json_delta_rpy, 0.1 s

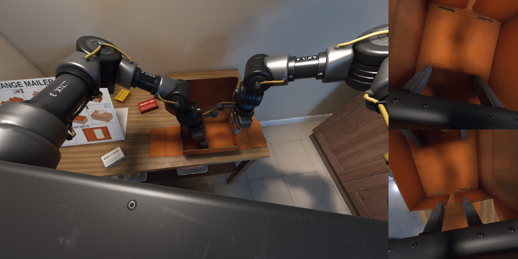R 489 -115 882, 1 0 -100, 96 29 1, 37. L 456 11 817, 8 -34 -94, -97 -24 0, 85. Base. Head 8 60. Camera 111 11 1473, 49 7 -87, 14 -99 0

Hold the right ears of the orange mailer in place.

{"right": {"position": {"x": -0.3, "y": -0.5, "z": -3.5}, "grip": 0.28}, "left": {"position": {"x": -1.6, "y": 1.7, "z": 15.9}, "rotation": {"roll": 1.0, "pitch": -0.4, "yaw": -3.8}, "grip": 0.67}, "base": {"forward": -0.1, "left": 0.0, "turn_left": -0.1}}
